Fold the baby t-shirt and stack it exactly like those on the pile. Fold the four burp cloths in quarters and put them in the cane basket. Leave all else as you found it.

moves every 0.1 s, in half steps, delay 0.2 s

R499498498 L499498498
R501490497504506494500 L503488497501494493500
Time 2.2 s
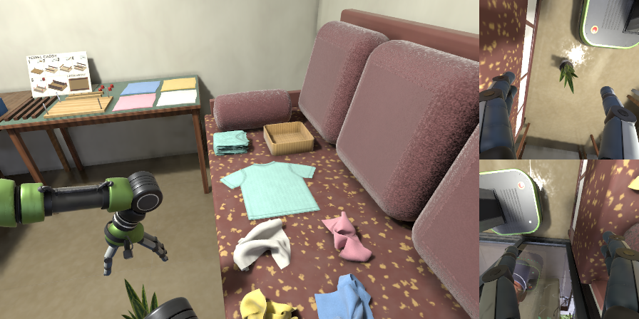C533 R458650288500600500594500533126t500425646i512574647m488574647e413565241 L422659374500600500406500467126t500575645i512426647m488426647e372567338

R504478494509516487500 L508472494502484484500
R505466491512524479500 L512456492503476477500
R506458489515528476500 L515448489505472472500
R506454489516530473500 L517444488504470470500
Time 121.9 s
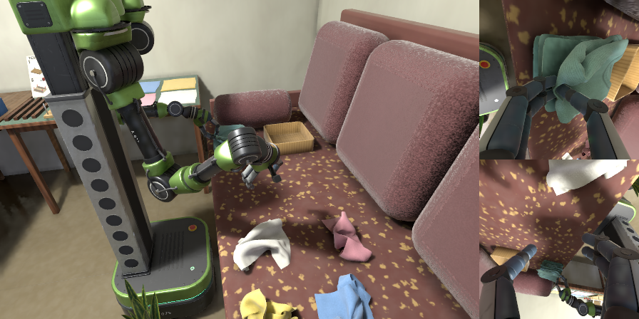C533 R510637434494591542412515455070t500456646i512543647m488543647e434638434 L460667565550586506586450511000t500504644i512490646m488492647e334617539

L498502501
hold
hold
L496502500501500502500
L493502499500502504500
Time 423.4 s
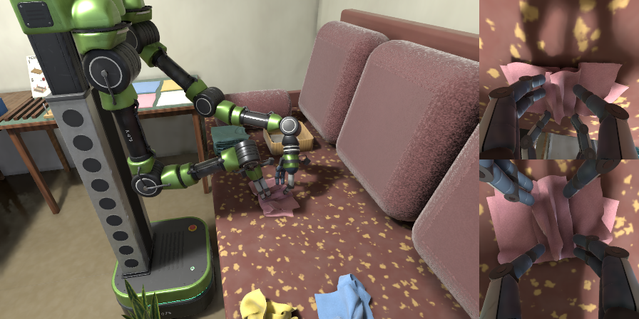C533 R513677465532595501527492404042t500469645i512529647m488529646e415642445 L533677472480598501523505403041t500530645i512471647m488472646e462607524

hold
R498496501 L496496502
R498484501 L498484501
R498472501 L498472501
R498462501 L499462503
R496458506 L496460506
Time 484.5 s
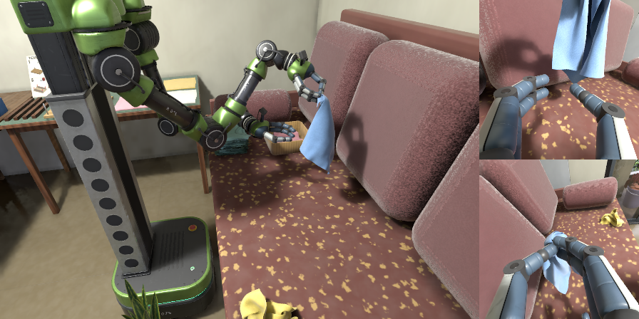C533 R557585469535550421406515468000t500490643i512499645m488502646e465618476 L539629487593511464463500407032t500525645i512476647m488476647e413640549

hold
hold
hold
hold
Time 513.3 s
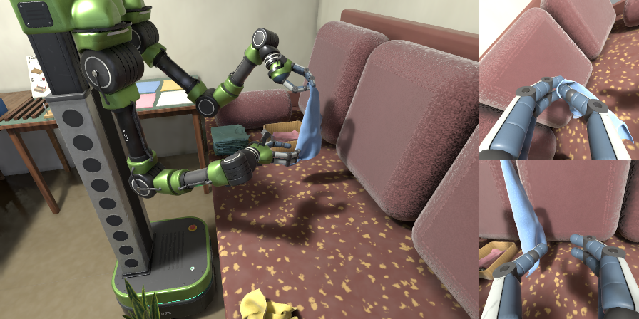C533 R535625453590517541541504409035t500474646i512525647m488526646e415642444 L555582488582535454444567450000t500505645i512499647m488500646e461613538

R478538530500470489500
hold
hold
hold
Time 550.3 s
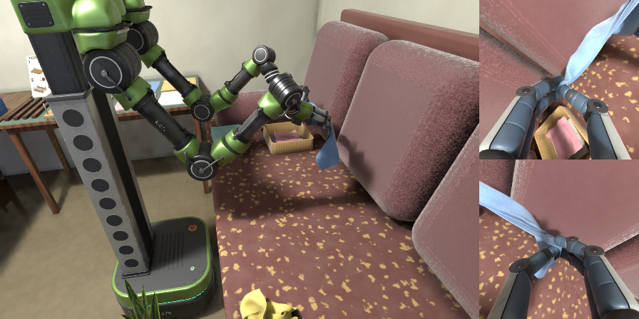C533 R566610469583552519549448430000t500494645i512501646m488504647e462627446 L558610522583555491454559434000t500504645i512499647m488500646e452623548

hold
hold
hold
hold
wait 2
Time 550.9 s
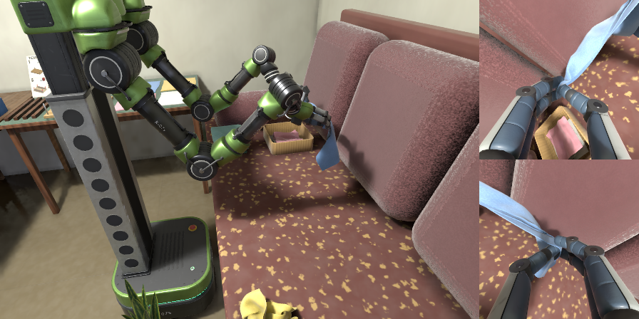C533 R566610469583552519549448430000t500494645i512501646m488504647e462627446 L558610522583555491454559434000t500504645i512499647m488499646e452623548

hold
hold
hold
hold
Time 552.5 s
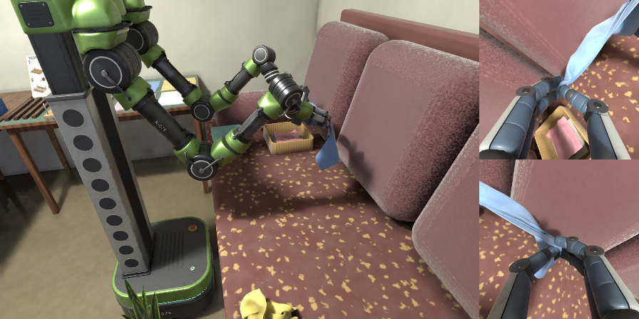C533 R566610469583552519549448430000t500494645i512501646m488504647e462627446 L558610522583555491454559434000t500504645i512499647m488499646e452623548

hold
hold
hold
hold
hold
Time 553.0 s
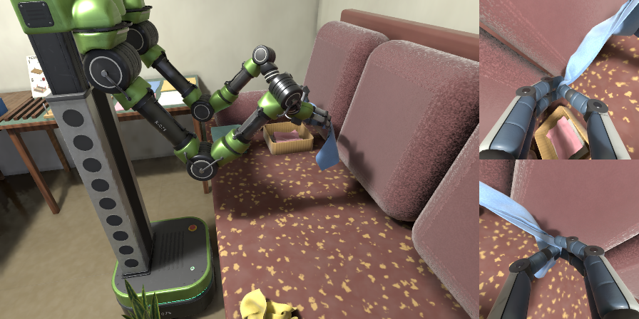C533 R566610469583552519549448430000t500494645i512501646m488504647e462627446 L558610522583555491454559434000t500504645i512499647m488500646e452623548

hold
hold
hold
hold
hold
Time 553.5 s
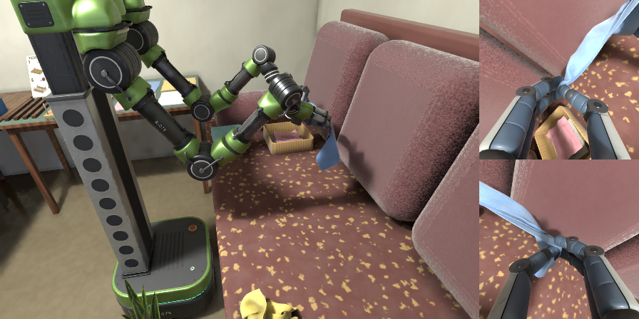C533 R566610469583552519549448430000t500494645i512501646m488504647e462627446 L558610522583555491454559434000t500504645i512499647m488499646e452623548

hold
hold
hold
hold
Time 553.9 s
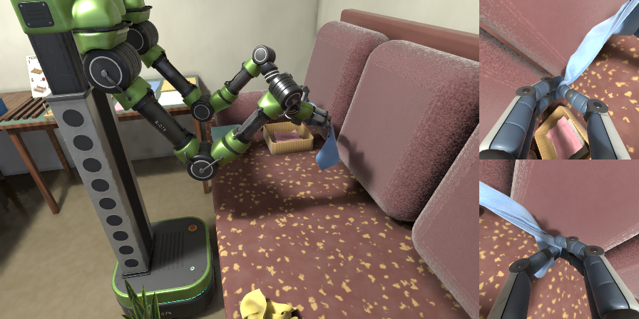C533 R566610469583552519549448430000t500494645i512501646m488504647e462627446 L558610522583555491454559434000t500504645i512499647m488499646e452623548

hold
hold
hold
hold
hold
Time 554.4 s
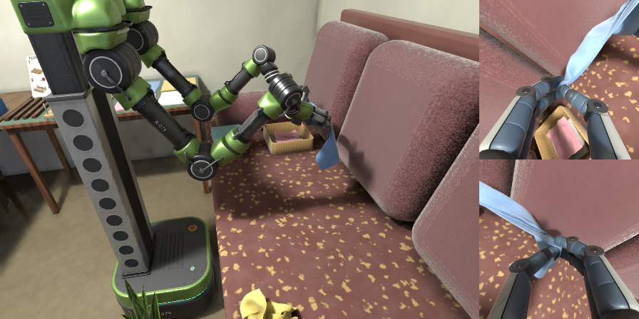C533 R566610469583552519549448430000t500494645i512501646m488504647e462627446 L558610522583555491454559434000t500504645i512499647m488500646e452623548

hold
hold
hold
hold
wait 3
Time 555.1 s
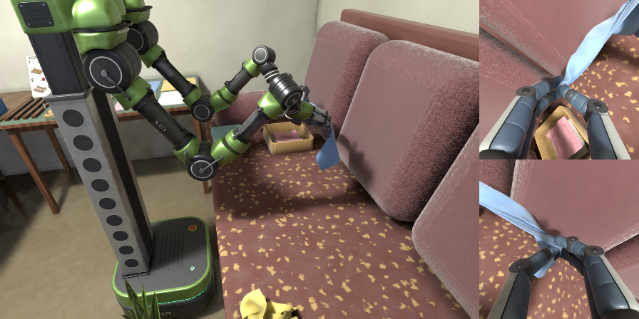C533 R566610469583552519549448430000t500494645i512501646m488504647e462627446 L558610522583555491454559434000t500504645i512499647m488499646e452623548

hold
hold
hold
hold
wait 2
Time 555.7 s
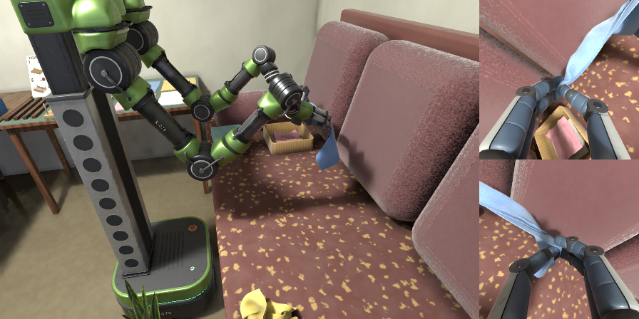C533 R566610469583552519549448430000t500494645i512501646m488504647e462627446 L558610522583555491454559434000t500504645i512499647m488499646e452623548

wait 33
R450486437520512504500 L451486430501500497500
R404484375537524509500 L405484363
R375532331544530524500 L375532315499502512500
R375586331540528535500 L378584318498502525500
R413590381526520532500 L415592371498502525500
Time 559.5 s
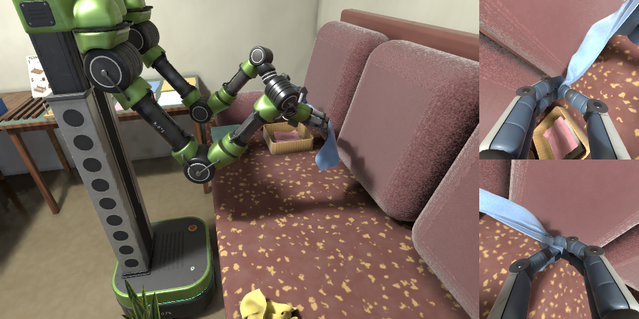C533 R561609462583553518546454424000t500494645i512501646m488504647e458629442 L553609514583554491454559434000t500504645i512499647m488500646e450624544

R452560438 L455562435498502516500
hold
R495508498
L496500500499502503500
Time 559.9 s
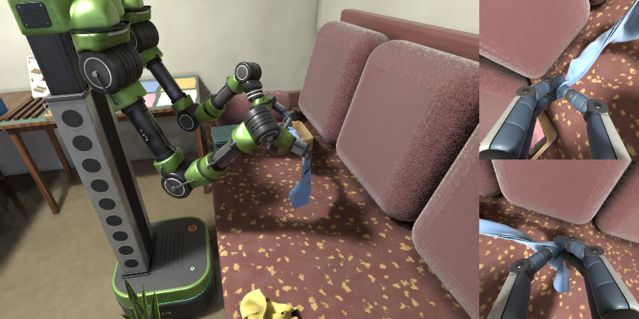C533 R545621439576562518541476412000t500494645i512501646m488504647e445635435 L536621490577563490447553434000t500504645i512499647m488500646e440629535

hold
hold
hold
hold
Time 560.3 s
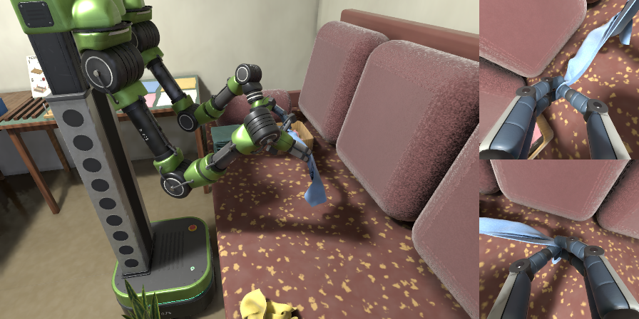C533 R544621439576563518541476412000t500494645i512501646m488504647e445635435 L536621490576564489446552434000t500504644i512499647m488500646e440628535

hold
L499498503
hold
L499498503
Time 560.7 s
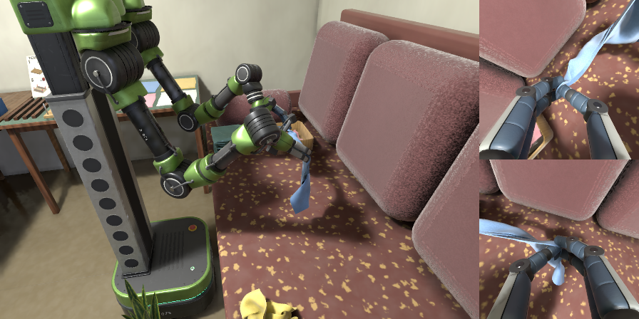C533 R544621439576563518541476412000t500494645i512501646m488504647e445635435 L536621490576565489446552434000t500504644i512499647m488500646e440628535

hold
hold
R496498502
hold
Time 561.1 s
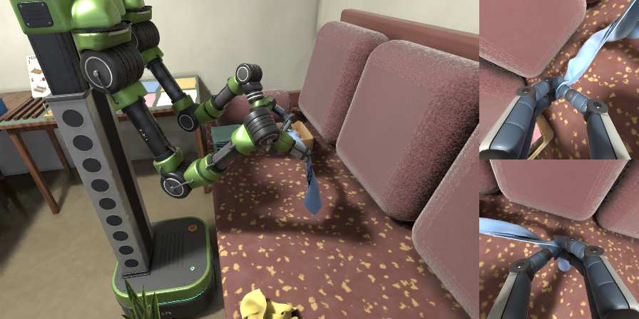C533 R544621439576563518541476412000t500494645i512501646m488504647e445635435 L536621490576565489446552434000t500504644i512499647m488500646e440628535

hold
hold
hold
hold
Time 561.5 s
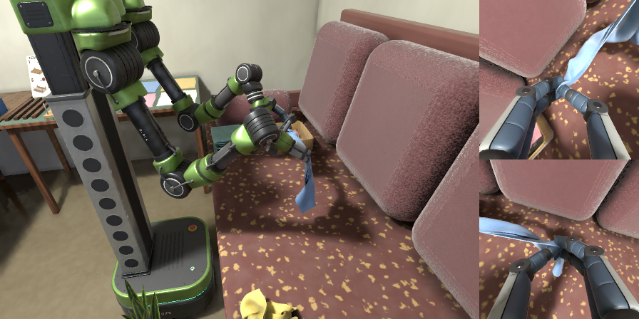C533 R544621439576563518541476412000t500494645i512501646m488504647e444635435 L536621490576565489446552434000t500504645i512499647m488500646e440628535

hold
hold
hold
hold
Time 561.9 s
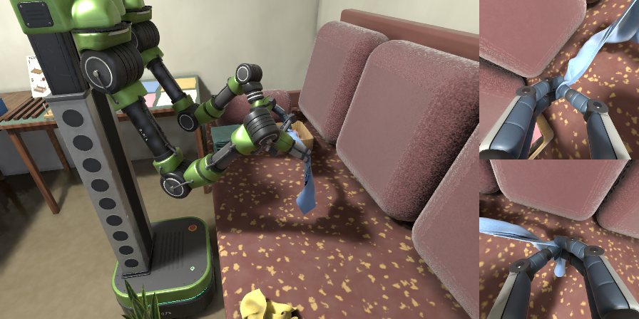C533 R544621439576563518541476412000t500494645i512501646m488504647e444635435 L536621490576565489446552434000t500504645i512499647m488500646e440628535

hold
hold
hold
hold
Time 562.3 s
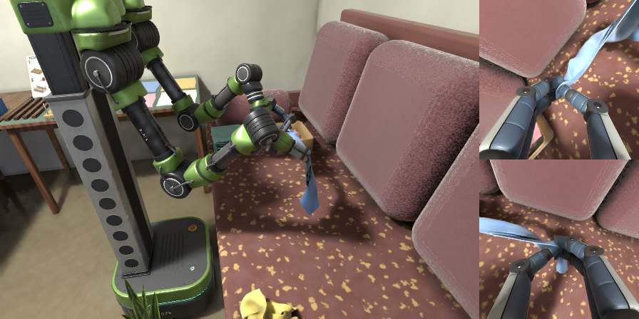C533 R544621439576563518541476412000t500494645i512501646m488504647e444635435 L536621490576565489446552434000t500504645i512499647m488500646e440628535

hold
hold
hold
hold
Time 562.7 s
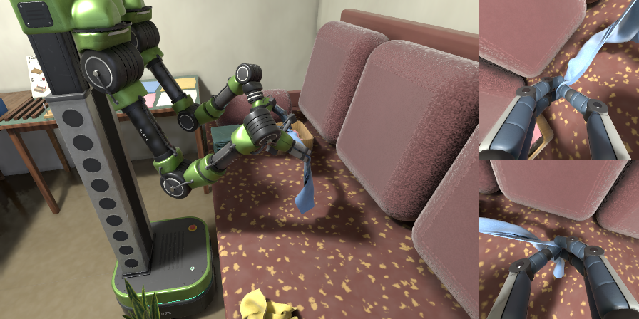C533 R544621439576563518541476412000t500494645i512501646m488504647e444635435 L536621490576565489446552434000t500504645i512499647m488500646e440628535

hold
hold
hold
hold
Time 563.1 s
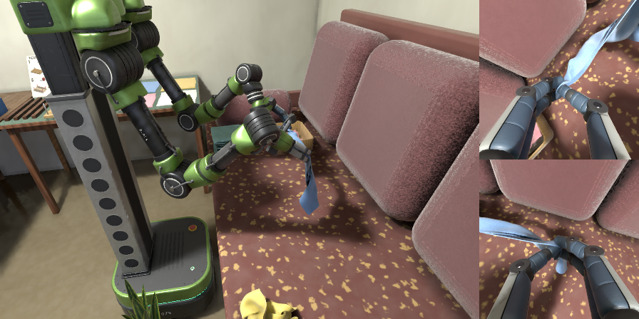C533 R544621439576563518541476412000t500494645i512501646m488504647e444635435 L536621490576565489446552434000t500504645i512499647m488500646e440628535

hold
hold
hold
hold
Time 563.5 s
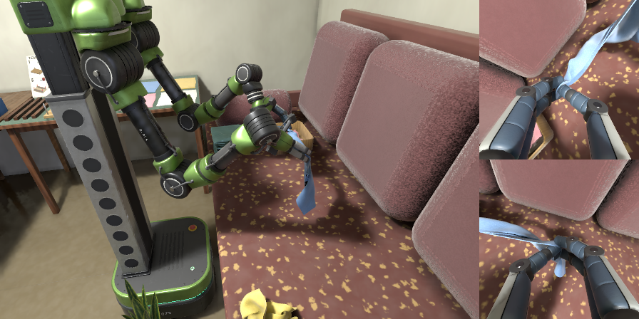C533 R544621439576563518541476412000t500494645i512501646m488504647e444635435 L536621490576565489446552434000t500504644i512499647m488500646e440628535

hold
hold
hold
hold
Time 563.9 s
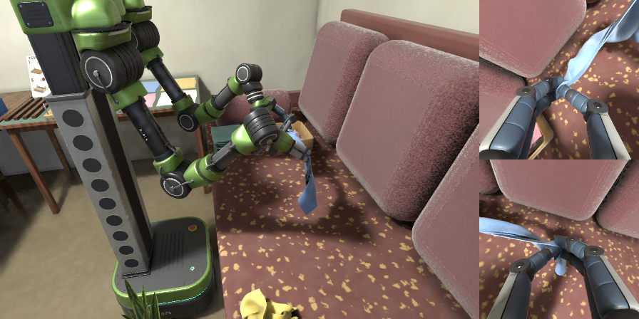C533 R544621439576563518541476412000t500494645i512501646m488504647e444635435 L536621490576565489446552434000t500504645i512499647m488500646e440628535

hold
hold
hold
hold
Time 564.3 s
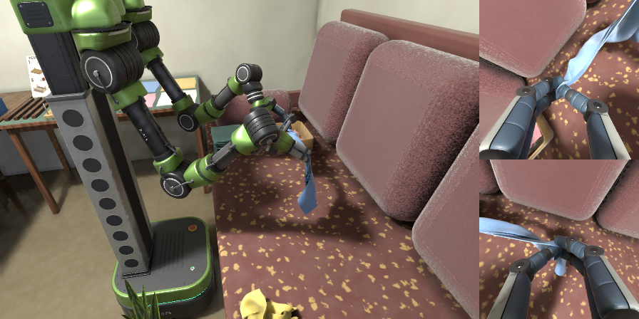C533 R544621439576563518541476412000t500494645i512501646m488504647e444635435 L536621490576565489446552434000t500504645i512499647m488500646e440628535

hold
hold
hold
hold
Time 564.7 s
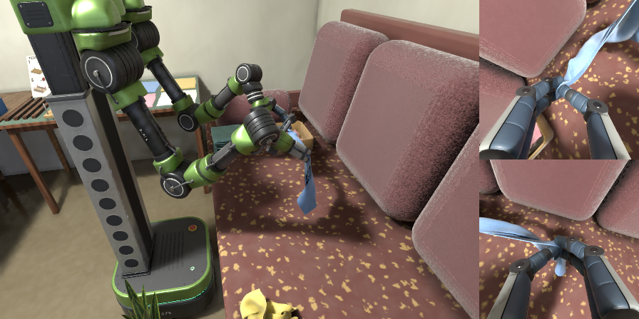C533 R544621439576563518541476412000t500494645i512501646m488504647e444635435 L536621490576565489446552434000t500504645i512499647m488500646e440628535

hold
hold
hold
hold
